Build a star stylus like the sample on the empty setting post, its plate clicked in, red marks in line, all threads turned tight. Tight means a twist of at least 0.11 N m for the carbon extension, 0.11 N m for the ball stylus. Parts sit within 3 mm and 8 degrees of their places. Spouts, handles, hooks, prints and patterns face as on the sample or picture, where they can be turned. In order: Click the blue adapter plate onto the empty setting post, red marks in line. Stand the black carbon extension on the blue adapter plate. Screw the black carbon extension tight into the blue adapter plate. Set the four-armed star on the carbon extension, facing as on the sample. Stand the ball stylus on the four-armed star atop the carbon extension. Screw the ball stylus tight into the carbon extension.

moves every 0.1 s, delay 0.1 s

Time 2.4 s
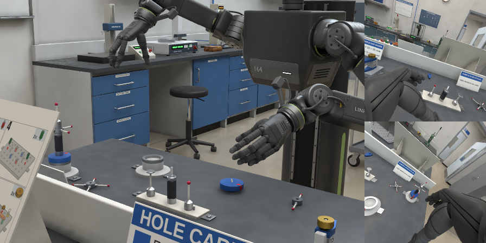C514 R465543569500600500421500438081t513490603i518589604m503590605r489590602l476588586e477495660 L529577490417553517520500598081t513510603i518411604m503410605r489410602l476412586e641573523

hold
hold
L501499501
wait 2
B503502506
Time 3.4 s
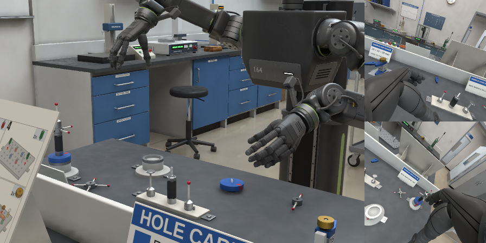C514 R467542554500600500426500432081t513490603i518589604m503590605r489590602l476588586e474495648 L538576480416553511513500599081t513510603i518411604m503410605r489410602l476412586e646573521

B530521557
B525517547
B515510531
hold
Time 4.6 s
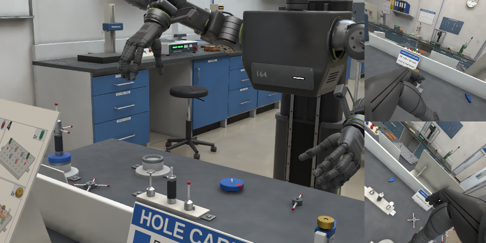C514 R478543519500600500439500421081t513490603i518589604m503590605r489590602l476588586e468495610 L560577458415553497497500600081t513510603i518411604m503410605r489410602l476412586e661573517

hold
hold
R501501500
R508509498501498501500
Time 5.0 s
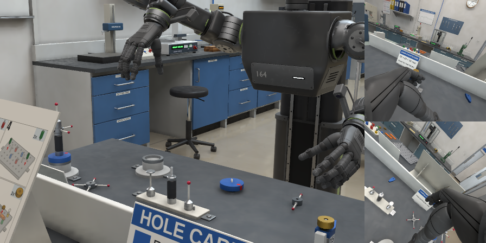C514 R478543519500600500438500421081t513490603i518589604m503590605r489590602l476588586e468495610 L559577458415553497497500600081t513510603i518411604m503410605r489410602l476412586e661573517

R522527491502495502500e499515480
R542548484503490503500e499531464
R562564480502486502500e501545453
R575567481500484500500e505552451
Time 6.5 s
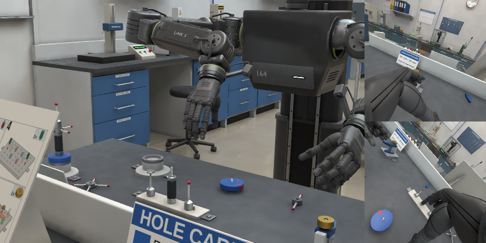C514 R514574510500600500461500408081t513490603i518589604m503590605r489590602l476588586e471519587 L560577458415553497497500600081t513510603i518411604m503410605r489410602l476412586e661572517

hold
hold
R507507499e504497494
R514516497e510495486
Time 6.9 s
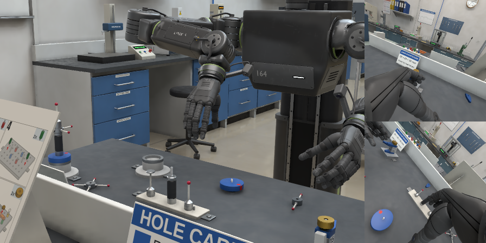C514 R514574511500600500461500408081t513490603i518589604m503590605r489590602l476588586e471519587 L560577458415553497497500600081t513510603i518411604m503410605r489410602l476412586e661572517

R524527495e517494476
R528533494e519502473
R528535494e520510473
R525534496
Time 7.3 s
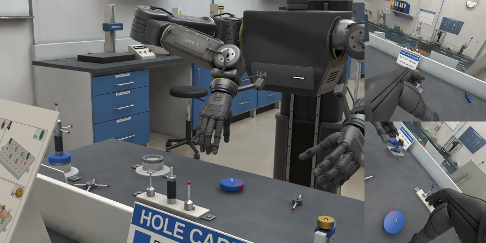C514 R522584509500600500461500408081t513490603i518589604m503590605r489590602l476588586e476518581 L560576458415553497497500600081t513510603i518411604m503410605r489410602l476412586e661572517

R518529498
R511523499
R505515500
hold
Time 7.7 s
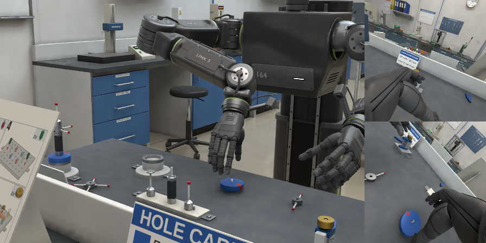C514 R528594507500600500461500408081t513490603i518589604m503590605r489590602l476588586e481524574 L560577458415553497497500600081t513510603i518411604m503410605r489410602l476412586e661573517

hold
hold
hold
R500507502t500505501i500495501m500495500r500495500l500497502
R500514502
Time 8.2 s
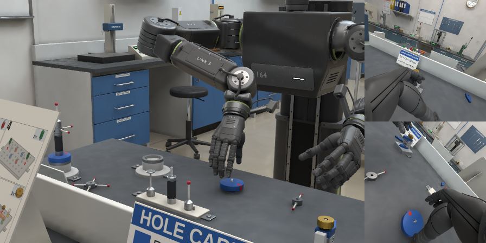C514 R528595507500600500461500408081t513490603i518589604m503590605r489590602l476588586e481525574 L560577458415553497497500600081t513510603i518411604m503410605r489410602l476412586e661573517

R500520501t500504501i500495501m500495500r500495500l500497502
R500520501t500505500i500495500m500495500r500495500l500496502e502511498
R500518501t500502500i500499500m500499500l500496502e503511498
R500514502t500514502i500494501m500497500r500497500e503509498
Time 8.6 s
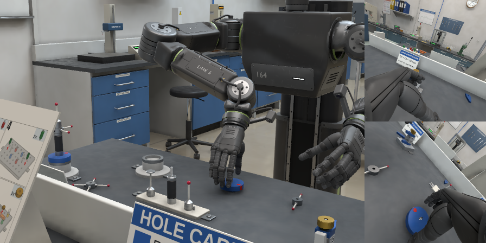C514 R528602507500600500461500408073t513496605i518581606m503583605r490583602l476583588e482529573 L560577458415553497497500600081t513510603i518411604m503410605r489410602l476412586e661573517

R500509502t500502500i500499500m500498500l501500500e501504499
Rt500510501i500495501m500497500l501500500e500504500
Rt501519499i500490500m500494500
Rt500496499i500501499m500499500l500499500
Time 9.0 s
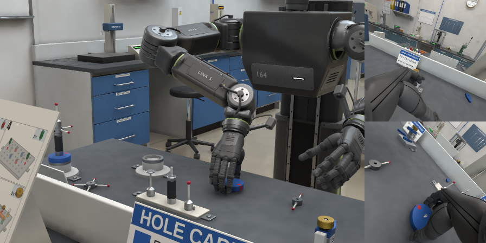C514 R528605507500600500461500408063t513504605i518578606m503580605r490581602l477582589e482531573 L560577458415553497497500600081t513510603i518411604m503410605r489410602l476412586e661573517

Rt500491499i500504499
Rt500485498i500506499
Rt500499499i500498500m500497500r500497500l500492502
Ri500495500m500495500r500495500l500488503
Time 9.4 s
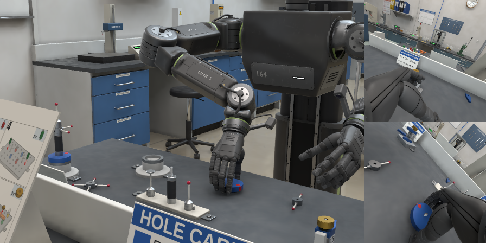C514 R528605507500600500461500408069t513499604i518580605m503580605r490581602l477581589e482532573 L560577458415553497497500600081t513510603i518411604m503410605r489410602l476412586e661573517

Rt500506500m500495500r500495500l500488502
Rt500506500i500495500m500495500r500495500l500492501
Rt500506500i500495500m500495500r500495500l500495500
Rt500506500i500495500m500495500r500495500l500495500
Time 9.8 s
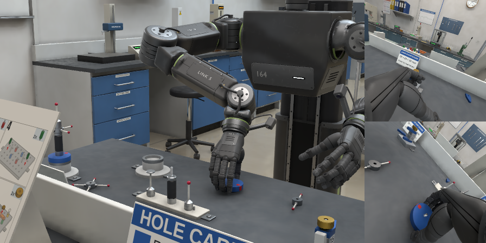C514 R528605507500600500461500408056t513505604i518574605m503573605r490575602l477567592e482532573 L560577458415553497497500600081t513510603i518411604m503410605r489410602l476412586e661573517

Rt500505500i500495500m500495500r500495500l500495500
Ri500498500m500499500r500494500l500503500
Rt500512500i500495500m500498500
Rt501520498i500491500m500496499
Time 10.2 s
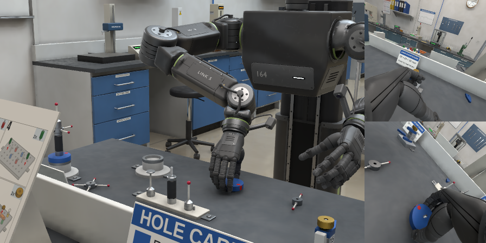C514 R528605507500600500461500408052t513507604i518571605m503571605r490568602l477565592e482532573 L560577458415553497497500600081t513510603i518411604m503410605r489410602l476412586e661573517

Rt501523497i500489499m500494499
Ri499487499m500492499r500498500l500499500
Ri499486499
hold
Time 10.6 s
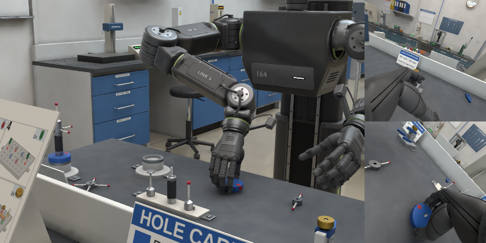C514 R528605507500600500461500408049t513510605i518572605m503571605r490566602l477567592e482532573 L560577458415553497497500600081t513510603i518411604m503410605r489410602l476412586e661573517

hold
R497491503500497499500
R494484505500493499500
R488482508500487500500
R484485510499483500500e482481521
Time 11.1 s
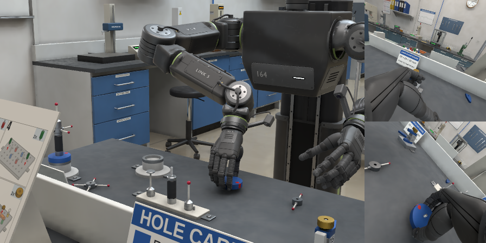C514 R528603508501600500464500407049t513510605i518571605m503571605r490566602l477567592e481530574 L560577458415553497497500600081t513510603i518411604m503410605r489410602l476412586e661573517

R481490512499480500500e480482525
R480492513500478500500e481484526
R479493513500478500500e482485527
R479493513500478500500
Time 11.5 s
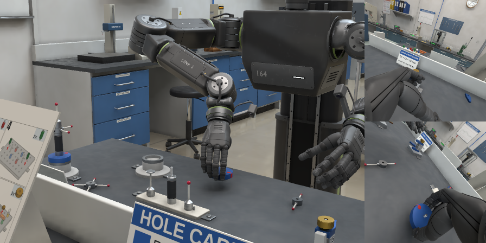C514 R521599511500600500486500401049t513510605i518571605m503571605r490565602l477567592e474524582 L560577458415553497497500600081t513510603i518411604m503410605r489410602l476412586e661573517

R479494513500478500500
R479495514500478500500
R479495514500479500500
R479495514500479500500e497477514
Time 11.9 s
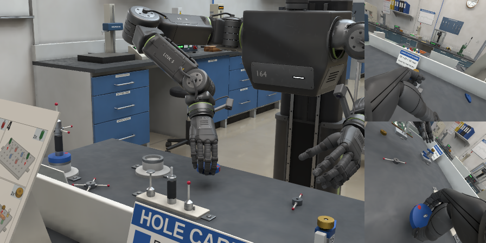C514 R514597516500600500514500401049t513510605i518571605m503571605r490565602l477567592e469518591 L560577458415553497497500600081t513510603i518411604m503410605r489410602l476412586e661572517

R479495513500478500500e498480512
R479495512500478500500e496488514
R479495512500479500500e491503520
R479495512500479500500
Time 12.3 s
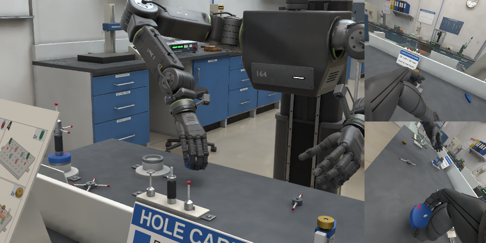C514 R507595520500600500539500408049t513510605i518571605m503571605r490565602l477567592e467512597 L560576458415553497497500600081t513510603i518411604m503410605r489410602l476412586e661572517

R480495513500478500500
R480495514500477500500
R480496514500477500500
R480496514500477500500
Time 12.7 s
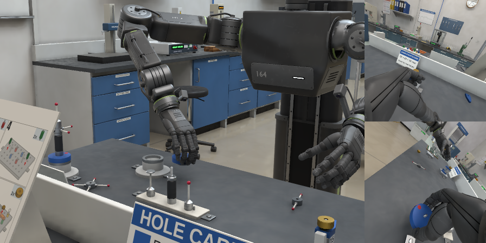C514 R499594524500600500561500421049t513510605i518571605m503571605r490565602l477567592e463519605 L559577458415553497497500600081t513510603i518411604m503410605r489410602l476412586e661573517

R479496513500478500500
R479496513500478500500
R479497513500478500500e499507501
R480497513499478500500
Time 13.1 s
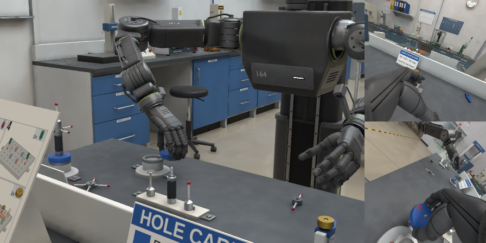C514 R492593528500600500581500441049t513510605i518571605m503571605r490565602l477567592e461526610 L559577458415553497497500600081t513510603i518411604m503410605r489410602l476412586e661573517

R480498513499478500500
R480499513500479500500
R481502512500482500500
R484505511500486500500e501500493
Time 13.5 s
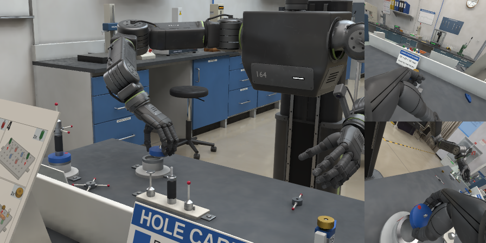C514 R484592533501600499593499464049t513510605i518571605m503571605r490565602l477567592e461528610 L559576458415553497497500600081t513510603i518411604m503410605r489410602l476412586e661573517

R490504507e502498494
R495501503500496501500e501499496
Re501500497
hold
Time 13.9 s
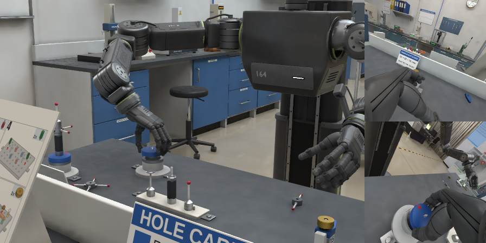C514 R480593535501600499597499476049t513510605i518571605m503571605r490565602l477567592e462528608 L559576458415553497497500600081t513510603i518411604m503410605r489410602l476412586e661572517

hold
hold
R501499502501499500500
R502500503501497501500
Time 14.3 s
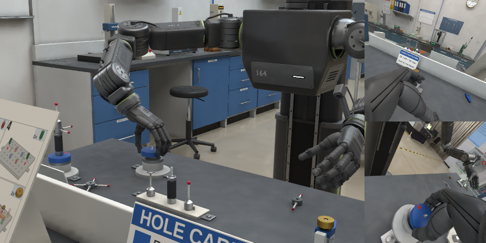C514 R480594535500600500597500477049t513510605i518571605m503571605r490565602l477567592e462529608 L559577458415553497497500600081t513510603i518411604m503410605r489410602l476412586e661572517

R502501502
R501504502
R501505501
R500506501
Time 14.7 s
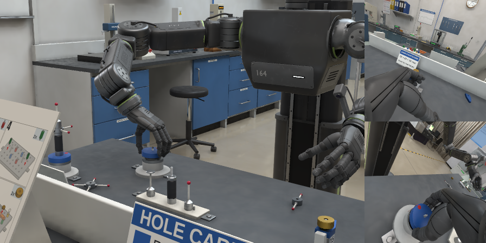C514 R480595536500600501598501480049t513510605i518571605m503571605r490565602l477567592e462529607 L559577458415553497497500600081t513510603i518411604m503410605r489410602l476412586e661572517

hold
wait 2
Rt501526494i499484498m501490498
R500501501t503540487i499476496m501486497
R501503501t503544483i499473494m501485496
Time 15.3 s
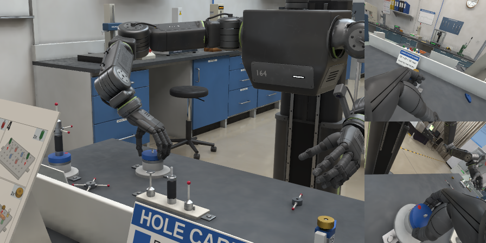C514 R480596535500600501598501480049t513510605i518571605m503571605r490565602l477567592e462530607 L559577458415553497497500600081t513510603i518411604m503410605r489410602l476412586e661572517

R501505501t504544483i499472494m501483496r500494499l500499500
R501507501
R500509501r500494499
R500511502
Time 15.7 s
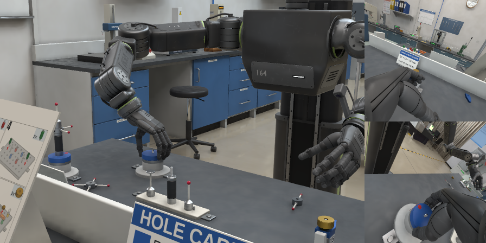C514 R480596535500600500598500479048t513511605i518571605m503571605r489564602l477566592e462530607 L560576458415553497497500600081t513510603i518411604m503410605r489410602l476412586e661572517

R500512502
R500513501t504545482i499473494m501485497r501494499
R500514501
hold
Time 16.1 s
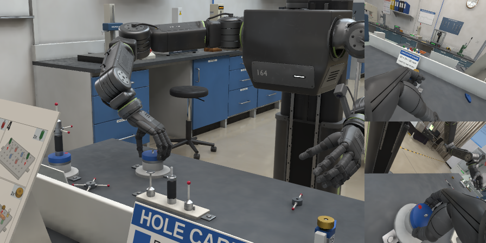C514 R480597535500600500598500479048t513510604i518570605m503570605r489563602l477566592e462531607 L560576458415553497497500600081t513510603i518411604m503410605r489410602l476412586e661572517

Rr501496500
R499510502
R499506502
R499502502r500498500
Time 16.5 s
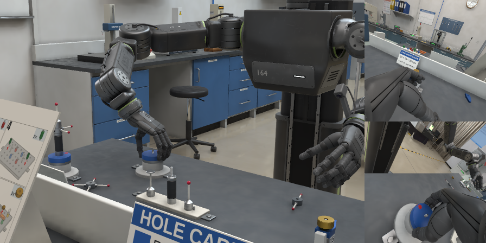C514 R480597535500600500598500479048t513510604i518570605m503570604r489563602l477566592e462531607 L560576458415553497497500600081t513510603i518411604m503410605r489410602l476412586e661572517

R500499502
R500499502500500500500
hold
hold
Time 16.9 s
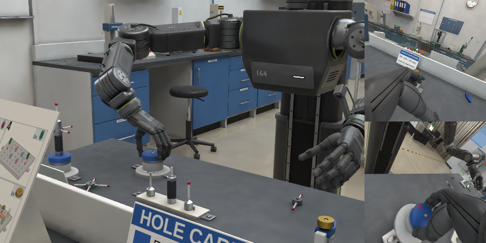C514 R480597535500600500598500480048t513510604i518571605m503570605r489563602l477566592e462531607 L559577458415553497497500600081t513510603i518411604m503410605r489410602l476412586e661572517

R501499501
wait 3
Rt502529493i500484498m500491499r501498500
R500500502t500505500i500497500m500498500r500499500
Rt500499500i500501500m500501500r500501500l500501500
Rt500499500i500501500m500501500r500502500l500502500
Rt500499500i500502500m500502500r500503500l500503500
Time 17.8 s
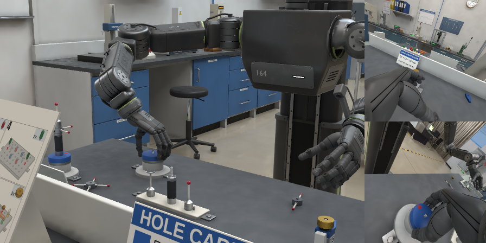C514 R480596535500600500598500479052t513508604i518572605m503572605r489564603l477566592e462531608 L560576458415553497497500600081t513510603i518411604m503410605r489410602l476412586e661572517

Rt500498500i500502500m500502500r500503500l500503500
R500500501t500492499i500507500m501508500r500510500l501506500
Rt500489499i500511500m501513500r500515500l500512498
Rt500489500i500511500m501512500r501515499l500513497
Rt500494501i500505500m500506500r501509499
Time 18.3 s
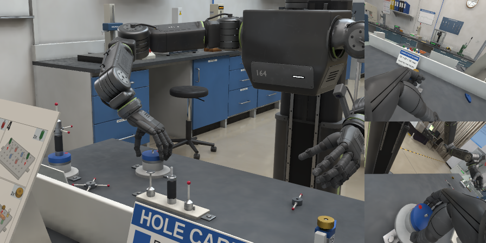C514 R480597536500600500598500480066t513501604i518579605m503579605r489574603l477574592e462531608 L559576458415553497497500600081t513510603i518411604m503410605r489410602l476412586e661572517

Ri500499500m500500499
Rm500497500
Rt500501500
hold
hold
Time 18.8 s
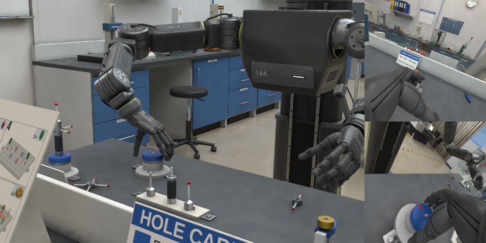C514 R480597536500600500598500480075t513496605i518583605m503583605r490583602l477582589e462531607 L559576458415553497497500600081t513510603i518411604m503410605r489410602l476412586e661572517

hold
R500495501
R501484500500501500500
R502477496500505500500
R504477488500512500500
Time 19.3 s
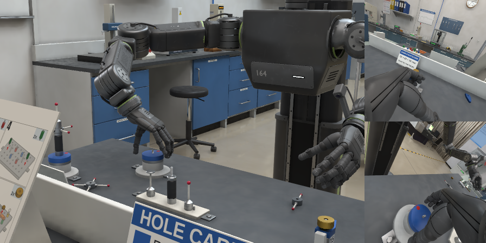C514 R480594535500600500598500479075t513496605i518583605m503583605r490583602l477582589e462530608 L559577458415553497497500600081t513510603i518411604m503410605r489410602l476412586e661572517

R505482480500518500500
R507486475500522500500
R507489474500523500500e502491491
R507491474499523500500e503490491
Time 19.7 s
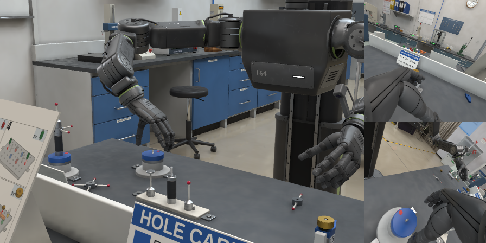C514 R482588528500600501591501458075t513496605i518583605m503583605r490583602l477582589e462527607 L559577458415553497497500600081t513510603i518411604m503410605r489410602l476412586e661572517

R507491473499523500500e503490490
R508492473499523500500e504490488 Le499502499
R508491473499523500500
R508493473500523500500
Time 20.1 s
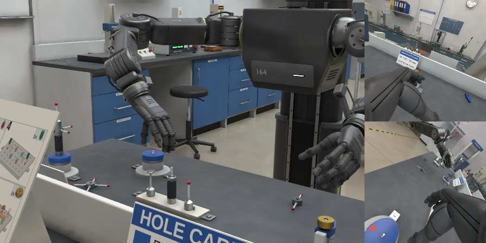C514 R484585518500600501575500434075t513496605i518583605m503583605r490583602l477582589e463523604 L559577458415553497497500600081t513510603i518411604m503410605r489410602l476412586e661572518

R507492473500523500500
R507492473499523500500
R508492473499523501500
R508492474499523501500e514477477
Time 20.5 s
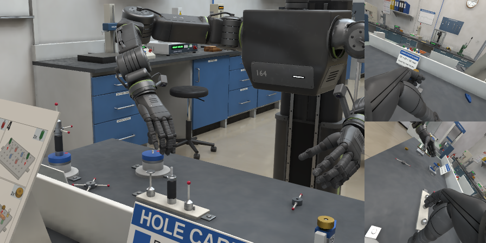C514 R487582508500600501554501416075t513496605i518583605m503583605r490583602l477582589e465519598 L559577458415553497497500600081t513510603i518411604m503410605r489410602l476412586e661572517

R508493473499523500500e517475475
R507493473499523500500
R507494473500523500500
R507495473500523501500e523484472
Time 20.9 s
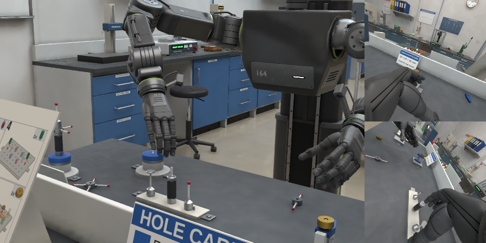C514 R490580498500600501528500404075t513496605i518583605m503583605r490583602l477582589e471510590 L559576458415553497497500600081t513510603i518411604m503410605r489410602l476412586e661572517

R508496473500523501500e522492473
R508499473499523500500e520501473
R507502474499522500500e518507476
R506509479499518500500e514514479
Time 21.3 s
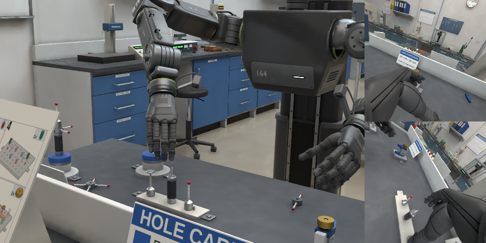C514 R492579488500600501501501400075t513496605i518583605m503583605r490583602l477582589e479506580 L560577458415553497496500600081t513510603i518411604m503410605r489410602l476412586e661572517

R504512486500513500500e510516484
R502509493499507500500e505512491
Re502506496
hold
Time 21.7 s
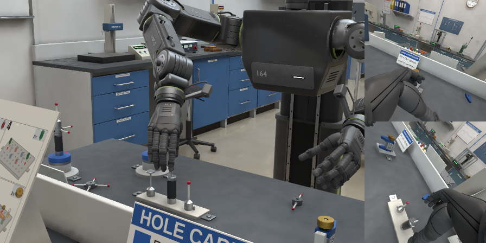C514 R494583483500600501486501401075t513496605i518583605m503583605r490583602l477582589e483510574 L560577458415553497497500600081t513510603i518411604m503410605r489410602l476412586e661572517

hold
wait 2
Rt500499500i499501500m500490499r500496500
Rt500497500i497504500m500472490r500480497l501489503
Rt500495499i496505499m501458472r501455478l504464498
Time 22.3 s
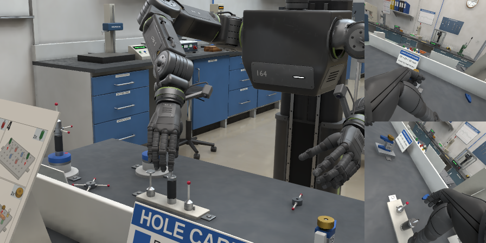C514 R494583483500600500486500401074t513496605i518583605m504581605r490582602l477582589e483510574 L560577458415553497497500600081t513510603i518411604m503410605r489410602l476412586e661572517

Rt500495499i496505499m502465460r502456463l506452477
Rr502474460l504463459
Rm501495483r501492475l501487463
Rm500499495l500499482
